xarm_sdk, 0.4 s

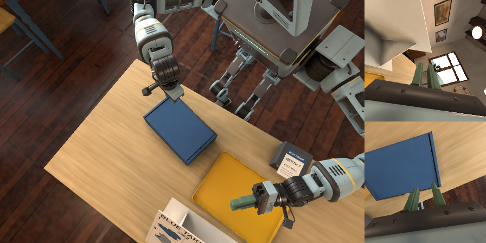R 520 -84 164, 0 0 -100, -4 -100 0, 32. L 647 349 228, 85 -53 3, -30 -42 86, 12. Base. Camera 734 229 946, -21 -25 -94, -72 69 -2
right.set_servo_cartesian([520.1, -84.0, 164.1, -179.7, 0.2, -2.1])
right.set_gripper_position(244)
left.set_servo_cartesian([646.9, 349.4, 227.9, 87.8, -31.0, 59.0])
left.set_gripper_position(93)
base.move(0.0, 0.0, 0.0)

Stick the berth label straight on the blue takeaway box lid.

right.set_servo_cartesian([520.2, -84.0, 164.1, -179.8, 0.2, -2.0])
left.set_servo_cartesian([599.0, 398.0, 230.9, 79.8, -29.3, 56.5])
base.move(-0.1, -0.1, 0.0)
